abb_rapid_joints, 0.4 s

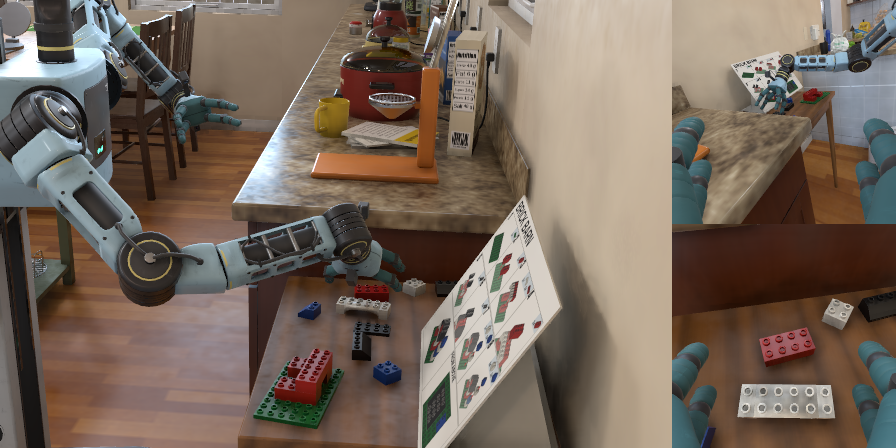R joints 41 29 -32 75 83 -70 33, 595 -115 78, 23 73 -65, 95 -30 0, 109, tips 18 -63 131, 19 62 131, -19 63 131, -19 -62 131. L joints 30 128 -80 120 23 79 117, 283 340 241, 42 -91 -7, -89 -40 -21, 112, tips 19 66 131, 19 -66 131, -19 -66 131, -19 66 131. Torso joints 631. Base. Camera 432 -1496 682, 7 94 -35, 100 -7 3
T_ROB_R: MoveAbsJ [40.7,29.4,-32.0,75.1,82.8,-70.2,32.8], vmax, fine, tool0;
T_ROB_R: g_MoveTo 108.8;
T_ROB_R: Set_thumb [18.5,-62.8,130.8];
T_ROB_R: Set_index [18.6,62.3,131.0];
T_ROB_R: Set_middle [-18.6,62.8,130.9];
T_ROB_R: Set_ring [-18.6,-62.4,130.8];
T_ROB_L: MoveAbsJ [30.3,127.9,-80.3,119.7,22.8,78.9,117.1], vmax, fine, tool0;
T_ROB_L: g_MoveTo 111.7;
T_ROB_L: Set_thumb [18.6,66.1,131.0];
T_ROB_L: Set_index [18.6,-66.1,131.0];
T_ROB_L: Set_middle [-18.6,-66.1,131.0];
T_ROB_L: Set_ring [-18.6,66.1,131.0];
Set_torso [630.7];
Set_base [0.0,0.0,0.0];

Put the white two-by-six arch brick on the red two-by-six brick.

T_ROB_R: MoveAbsJ [40.7,28.9,-32.3,74.6,82.4,-69.5,32.6], vmax, fine, tool0;
T_ROB_R: g_MoveTo 109.2;
T_ROB_R: Set_thumb [18.5,-62.9,130.8];
T_ROB_R: Set_index [18.6,62.1,131.5];
T_ROB_R: Set_middle [-18.6,61.9,131.3];
T_ROB_R: Set_ring [-18.6,-62.4,130.5];
Set_base [0.0,0.1,0.0];
